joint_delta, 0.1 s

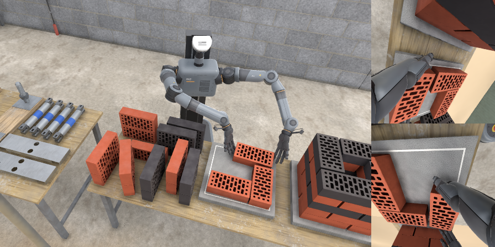R joints 102 18 -94 75 -107 39 61, 594 230 164, 81 57 -17, -20 -1 -98, 26, tips 58 103 74, 33 138 102, 6 153 102, -23 150 90. L joints 73 95 -111 76 9 40 -121, 643 481 179, 70 -72 -2, -17 -19 97, 28, tips 58 -103 74, 33 -143 96, 6 -153 101, -22 -144 98. Torso joints 431. Base. Camera 1617 -190 1455, -69 6 -72, 3 100 5

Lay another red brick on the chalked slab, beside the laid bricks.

R502486491487428483571501t500500500i501504494r503468527 L493486506506531512527499t500500499i500500500r503527521 B500500500
